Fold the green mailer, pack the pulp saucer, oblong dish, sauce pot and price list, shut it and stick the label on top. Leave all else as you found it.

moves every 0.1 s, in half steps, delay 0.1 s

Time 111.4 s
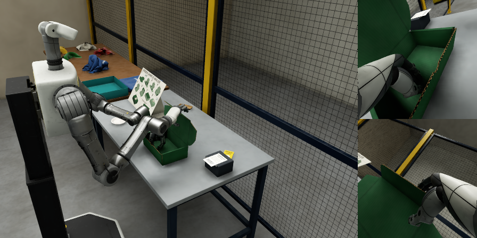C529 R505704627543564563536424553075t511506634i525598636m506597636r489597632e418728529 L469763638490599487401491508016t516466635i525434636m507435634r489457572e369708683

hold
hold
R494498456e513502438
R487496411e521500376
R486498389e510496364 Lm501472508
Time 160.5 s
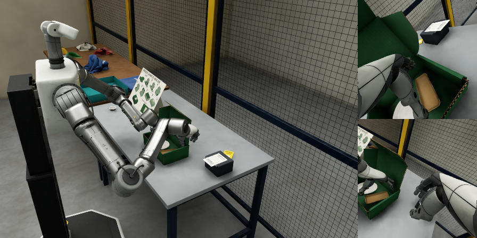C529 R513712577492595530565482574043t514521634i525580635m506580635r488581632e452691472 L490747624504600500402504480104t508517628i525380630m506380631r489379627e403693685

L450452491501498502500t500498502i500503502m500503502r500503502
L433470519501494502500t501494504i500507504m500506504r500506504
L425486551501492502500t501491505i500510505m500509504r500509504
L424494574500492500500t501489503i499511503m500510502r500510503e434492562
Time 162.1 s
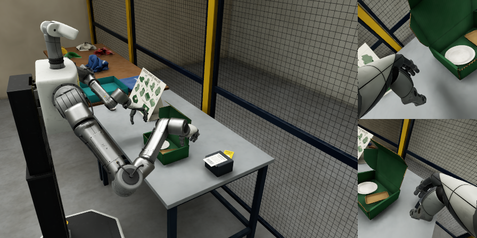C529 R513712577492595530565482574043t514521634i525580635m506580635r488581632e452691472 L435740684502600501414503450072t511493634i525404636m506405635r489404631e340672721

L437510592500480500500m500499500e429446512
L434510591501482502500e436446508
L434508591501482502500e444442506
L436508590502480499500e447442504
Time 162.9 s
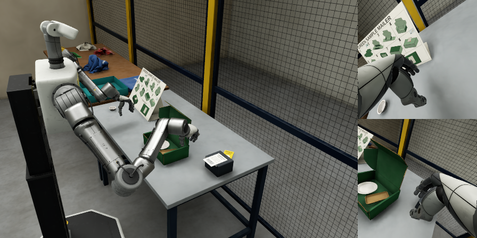C529 R513712577492595530565482574043t514521634i525580635m506580635r488581632e452691472 L409745724502600501431502427073t511494634i525405636m506404635r489404631e316648723

L436508590501482502500
L436506590501480502500e482464496
L436506590502480499500e490468499
L437506592502482499500
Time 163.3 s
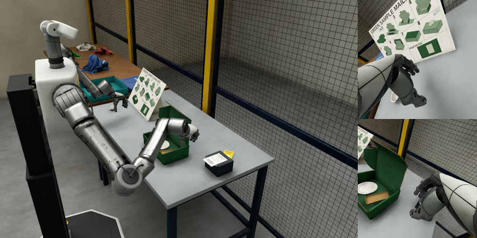C529 R513712577492595530565482574043t514521634i525580635m506580635r488581632e452691472 L395747744502600501442502419073t511494634i525405636m506404635r489404631e312640722

L438508589501482502500
L436506590501480502500
L436506590500480500500
L436506590502480499500
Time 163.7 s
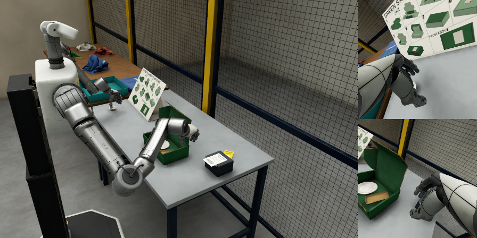C529 R513712577492595530565482574043t514521634i525580635m506580635r488581632e453691472 L382749763501600501454501411073t511494634i525405636m506404635r489404631e309637721

L448504572503484501500
L471502534
L492498507
hold
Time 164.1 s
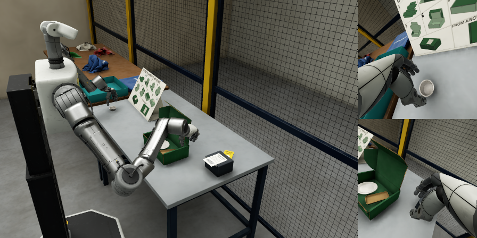C529 R513712577492595530565482574043t514521634i525580635m506580635r488581632e453691472 L375750773500600501460501408073t511494634i525405636m506404635r489404631e309637721

hold
hold
hold
L500498496
hold
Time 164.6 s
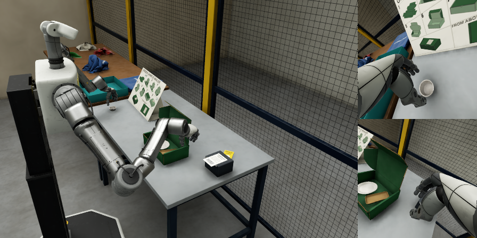C529 R513712577492595530565482574043t514521634i525580635m506580635r488581632e453691472 L375750773500600502460502408073t511494634i525405636m506404635r489404631e309637721

L500496496
hold
hold
L502524495500498500500
L505550493500496500500
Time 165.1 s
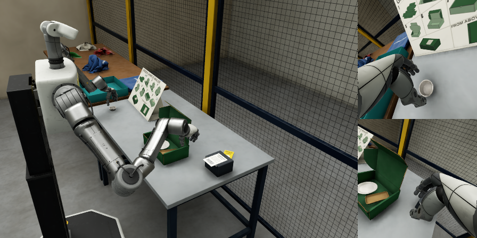C529 R513712577492595530565482574043t514521634i525580635m506580635r488581632e453691472 L376750773500600502460502408073t511494634i525405636m506404635r489404631e309639721

L505554493
L501540497e505540497
L499524498e506526499
L499512498e507518501
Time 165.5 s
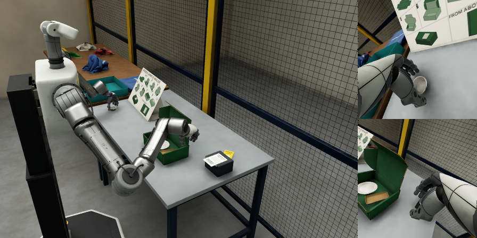C529 R513712577492595530565482574043t514521634i525580635m506580635r488581632e453691472 L376761772500600501461501408073t511494634i525405636m506404635r489404631e310649721

L498506497
hold
hold
Lt500498500m500502500r500502500
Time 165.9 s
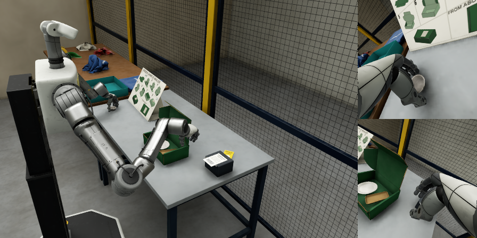C529 R513712577492595530565482574043t514521634i525580635m506580635r488581632e452691472 L376762772500600502461502408073t511493634i525405636m506405635r489404631e310650721

Lt501495500i500504500m500505500r500505500
L499498498t501491500i500507500m500508500r500509500
Lt502490500i500510500m500510500r500510500
Lt502489500i500511500m500511500r500511500
Lt502490500i500511500m500510500r500506500
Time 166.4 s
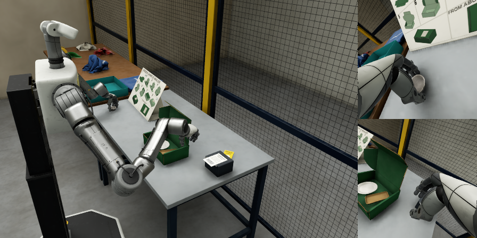C529 R513712577492595530565482574043t514521634i525580635m506580635r488581632e452691472 L376762772500600502461502408051t513482634i525415636m506416635r489416631e310650720

Lt500502500i500505500m500501500r500505500
Lt500502500m500501500r500504500
Lt500496499i500502499m500502499r500505500
Lr500504500
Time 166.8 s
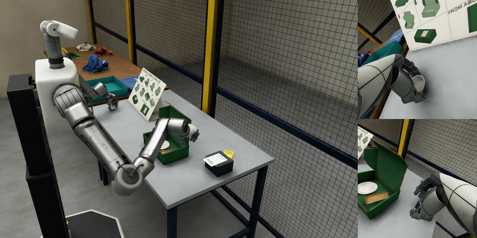C529 R513712577492595530565482574043t514521634i525580635m506580635r488581632e452691472 L376762772500600502461502408048t513483634i525420636m506418636r489422631e310650720

Lt500495500i500503500r500503500
Lt500496500m500503500
Lt500496500r500501500
Lt500496500
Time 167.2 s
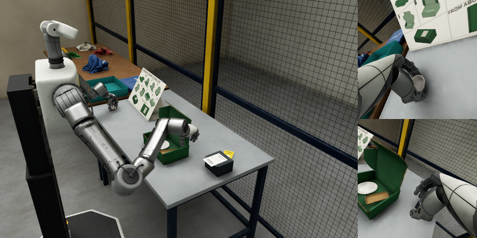C529 R513712577492595530565482574043t514521634i525580635m506580635r488581632e452691472 L376762772500600502461502408046t513482634i525422636m506419636r489424631e310650720

hold
L499496498
L499486498
L500470496
L502438492
L507416484
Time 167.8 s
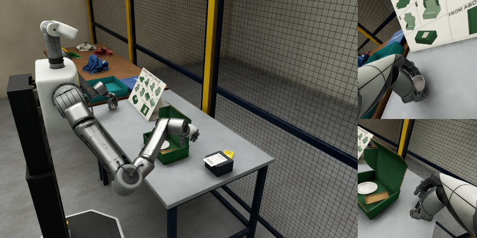C529 R513712577492595530565482574043t514521634i525580635m506580635r488581632e452691472 L377758772500600502462502408046t513482634i525422636m506419636r489424631e309644721

L525428459500504500500
L544458430500510500500
L557480413500512500500
L562488409499512498500
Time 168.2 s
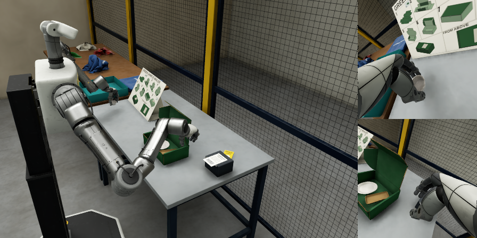C529 R513712577492595530565482574043t514521634i525580635m506580635r488581632e452691472 L383746762500600502458502409046t513482634i525422636m506419636r489424631e310635722

L563492403497512499500e517520506
L562492402498514501500e523526508
L563490403500514500500
L561490404500512500500
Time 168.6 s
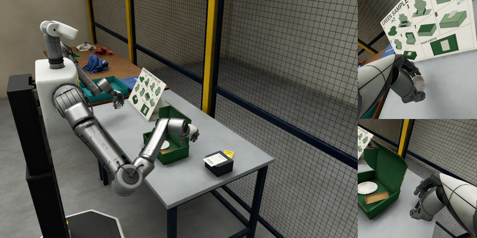C529 R513712577492595530565482574043t514521634i525580635m506580635r488581632e453691472 L397744742501600502449502414045t513482634i525422636m506419636r489424631e313641723

L561492404500512500500
L562492406500512500500
L562492406500512500500e543560504
L563492403497514499500
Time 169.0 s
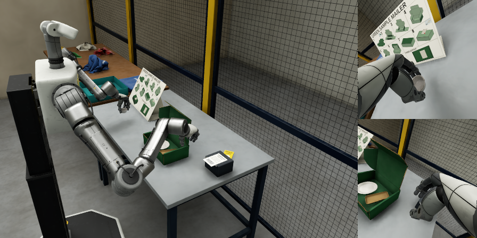C529 R513712577492595530565482574043t514521634i525580635m506580635r488581632e452691472 L410743722501600502442502418045t513482634i525422636m506419636r489424631e320653723

L563490403497514499500
L561490404500512500500
L562490406500512500500e570570491
L561492404500512500500e577568487
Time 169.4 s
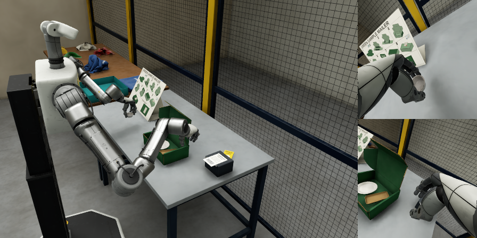C529 R513712577492595530565482574043t514521634i525580635m506580635r488581632e453691472 L423741702501600502435502424045t513482634i525422636m506419636r489424631e332668722

L562492406500512500500t500496499m500501499e582566482
L562492406500514500500t499496499e585564476
L561492404498514501500t499496499e589558471
L561492404497512499500t499496500e593552465
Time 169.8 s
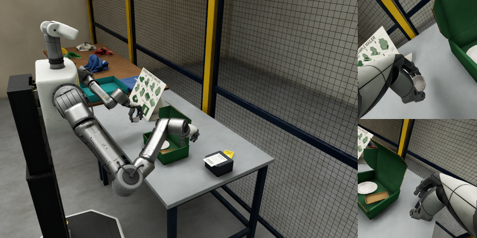C529 R513712577492595530565482574043t514521634i525580635m506580635r488581632e453691472 L437740682501600502428502431045t513482634i525422636m506419635r489424631e350682717

L562492406500512500500t499496500e594548459
L564494410500512500500t499496500e596544454
L568496412499512498500t499496499e595536452
L572500415499514498500t499496499e594528450
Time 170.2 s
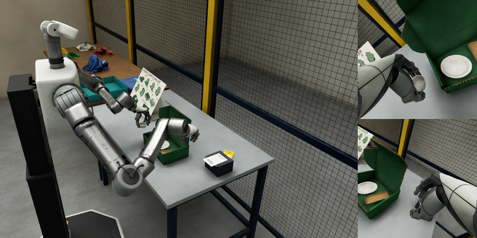C529 R513712577492595530565482574043t514521634i525580635m506580635r488581632e452691472 L451739662501600501422502437045t513482634i525422636m506419635r489424631e370691708

L575504417500514500500t499496499e592522447
L577506425500512500500t499496500e586514445
L580510458499510498500t499496500e569502460
L578518493t499496500e548494476
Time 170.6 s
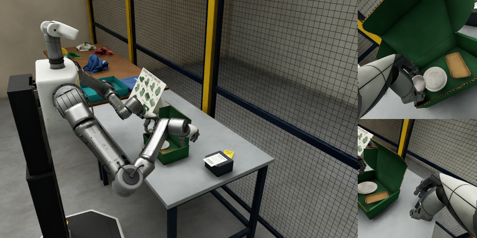C529 R513712577492595530565482574043t514521634i525580635m506580635r488581632e452691472 L467740645501600502417501445045t513482634i525422636m506419635r489424631e388694697

L554540511t499496499e524502485
L527558515t499496499r500501500
L506572510499502498500t499496499
L499572507t499496500
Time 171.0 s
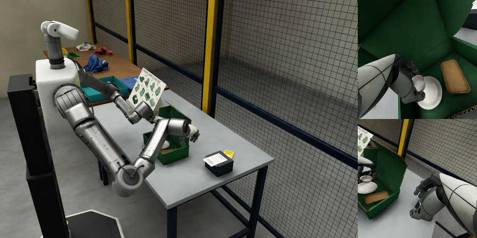C529 R513712577492595530565482574043t514521634i525580635m506580635r488581632e452691472 L478750646501600501416501446045t513482634i525422636m506419635r489424631e390696693

L496558505t499496500
L495536503t499496500
L495518503t499496499e498502497
Lt499496499
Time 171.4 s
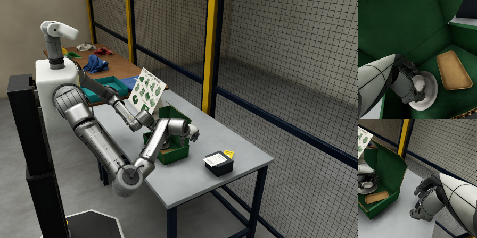C529 R513712577492595530565482574043t514521634i525580635m506580635r488581632e452691472 L478760647501600501415501447045t513482634i525422636m506419635r489425632e389699691

Lt499496499
Lt499496500i500502499
Lt499496500
Lt499496500
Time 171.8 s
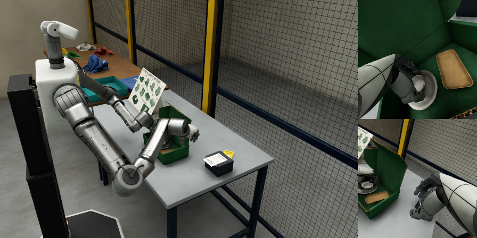C529 R513712577492595530565482574043t514521634i525580635m506580635r488581632e452691472 L478761647501600501415502447045t513482634i525422635m506419635r489425632e389699691

Lt499496500
L497498504t499496500
Lt499496499
Lt499496499
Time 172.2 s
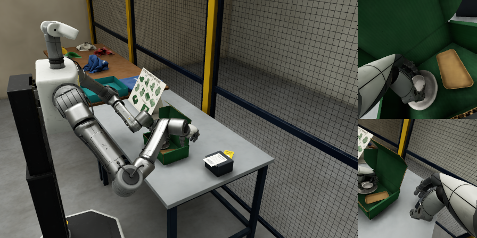C529 R513712577492595530565482574043t514521634i525580635m506580635r488581632e452691472 L478761647501600501415502447045t513482634i525422635m506419635r489425632e388699691

Lt499496499
Lt498496500
Lt499498500i500501500m500501500
Lt500499500i500500501m500501500
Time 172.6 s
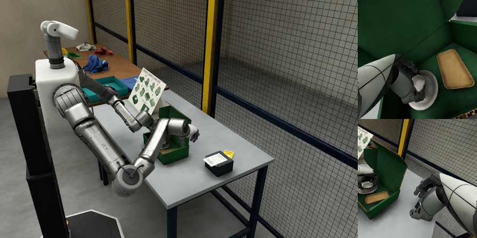C529 R513712577492595530565482574043t514521634i525580635m506580635r488581632e452691472 L478761647501600501415502447045t513482634i525422635m506419635r489425632e388699691

Lt500501500i500499500m500499500r500499500
hold
Lt500501500i500499500m500498500r500498500
Lt500501500i500498500m500498500r500498500
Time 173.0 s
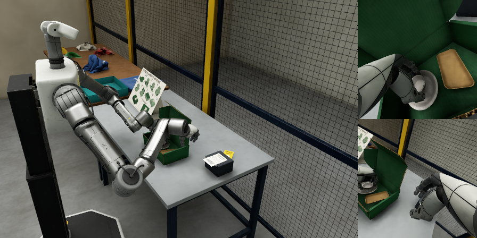C529 R513712577492595530565482574043t514521634i525580635m506580635r488581632e452691472 L478761647501600501415502447048t513483634i525421635m506418635r489424632e388699691

Lt499505500i500495500m500495500r500495500
Lt499508500i500489500m500492500r500489500
Lt498510500i500487500m500490500r500483500
Lt499508500i500489500m500491500r500486500
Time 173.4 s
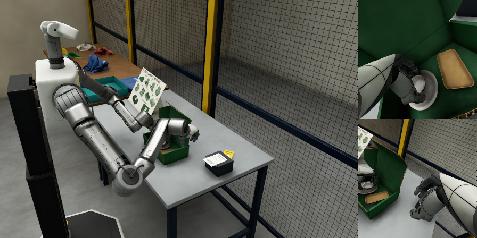C529 R513712577492595530565482574043t514521634i525580635m506580635r488581632e452691472 L478761647501600501415502447061t512489634i525412636m506411635r489415632e388699691

Lt499505500i500492500r500491500
Lt499505500i500492500
Li500492499m500498500
Lt499505499i500491499m500498500
